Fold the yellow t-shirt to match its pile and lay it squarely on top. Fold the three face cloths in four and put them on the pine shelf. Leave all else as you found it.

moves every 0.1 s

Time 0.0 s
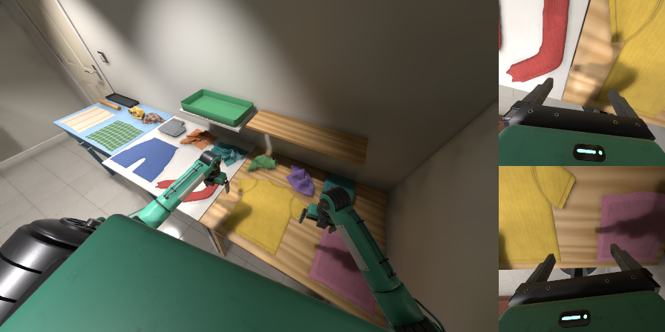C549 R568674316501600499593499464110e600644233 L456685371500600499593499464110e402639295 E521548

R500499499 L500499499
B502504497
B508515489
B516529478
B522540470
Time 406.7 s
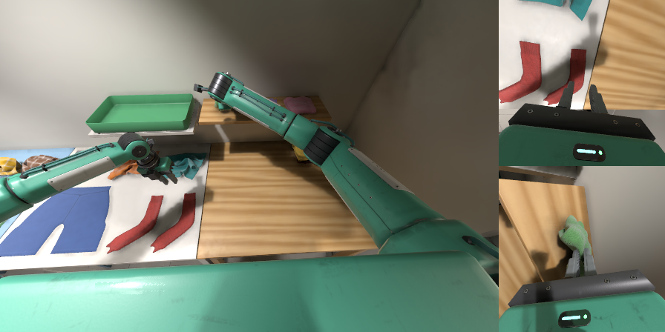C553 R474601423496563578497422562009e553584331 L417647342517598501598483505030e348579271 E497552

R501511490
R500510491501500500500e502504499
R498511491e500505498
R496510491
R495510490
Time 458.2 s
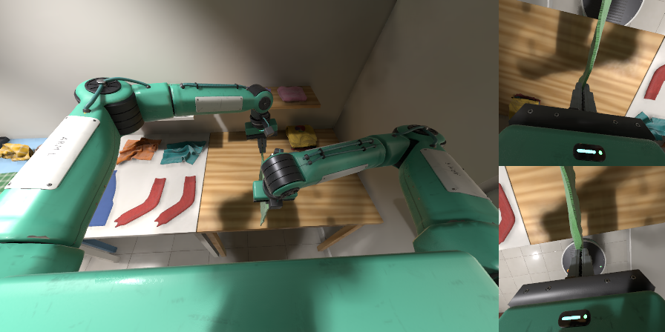C553 R514623310499598521600500505003e603576323 L511623364511599489401510491003e423550329 E497552

hold
hold
hold
R498505495 L498504497
R496511492499500499500 L496510492501500500500
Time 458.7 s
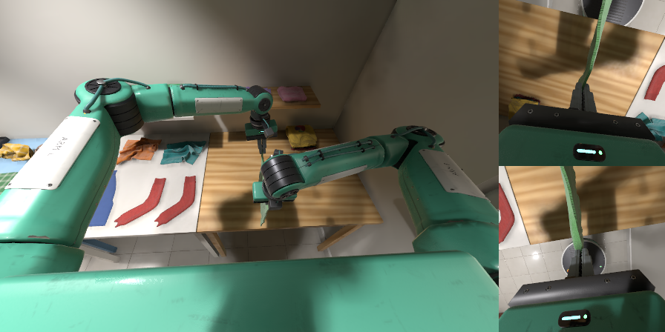C553 R514624309498598521600500505003e602577323 L511624363511599490401510491003e423551329 E497552

R493517490 L492516489
R489520490 L489520489
R485521491499500498500 L485522492e487510498
R481520494 L481520495e485508498
R477519496500500497500 L477519497e483509496
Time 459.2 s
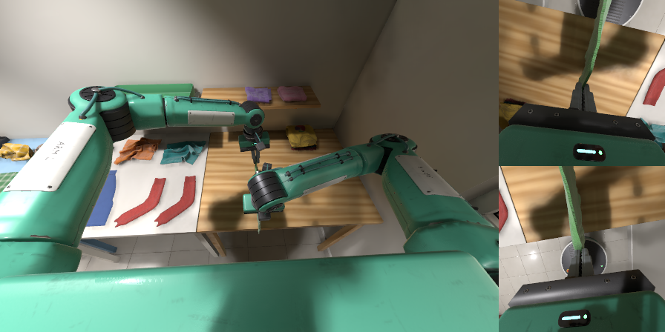C553 R507635306501598520600498505003e594584325 L504635359511599490401510491003e417554328 E497552

R475519496500500497500 L474519497e481511496
R473518496500500497500 L473518497e480510495
R473518495500500497500 L473518496e481509495
R473517496 L474517498
R474518497500501498500 L475519498
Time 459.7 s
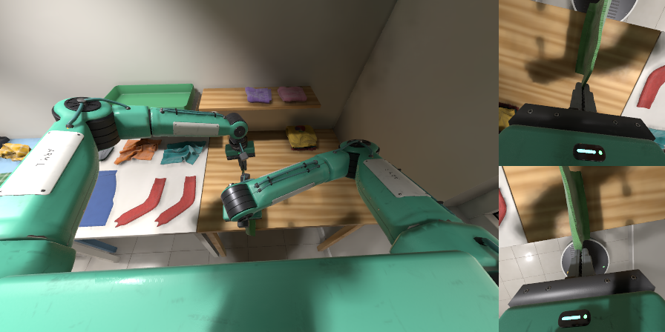C553 R495645304506598521600493505003e577592327 L492644358511599490401510491003e406559325 E497552

R476519498500501498500 L476519498501500499500
R476519498500500498500e472508500 L476519499
R476519497500500498500 L476519499500500499500
R476518497500500497500 L476519499500500499500
R477518498 L477519499500499498500e484509492
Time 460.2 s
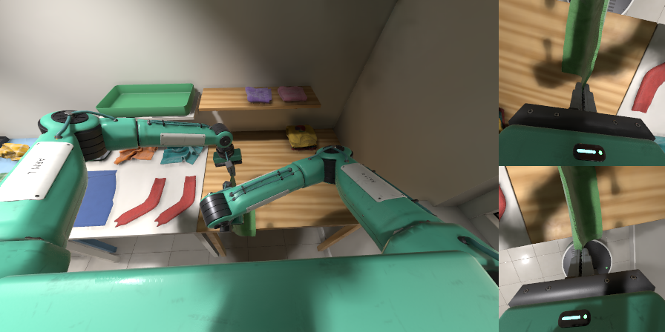C553 R482655304510597521599489504003e562597326 L479655357512599490401512491003e397565321 E497552

R477519498500500498500 L477519499
R477520498500500498500 L478519499501500499500
R477520498500500498500 L478519499501500499500
R478520497500500498500 L479520499501500498500
R479520498500500497500 L478521500500500498500
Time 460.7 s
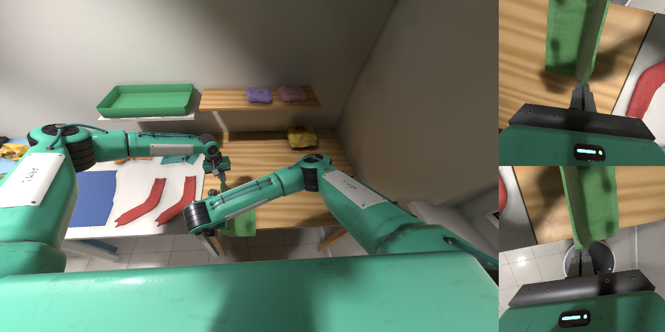C553 R469667304515597521599484503003e549603322 L466667357516598491402515491003e389570317 E497552

R478521498500500497500 L479521499500500497500
R478521498500500498500 L479521500501500497500e489512491
R479521498500500498500 L480521499501500497500e491512492
R480522498499501498500 L481521499501500498500e492513492
R481522498499501498500 L481521500501500498500e493514492
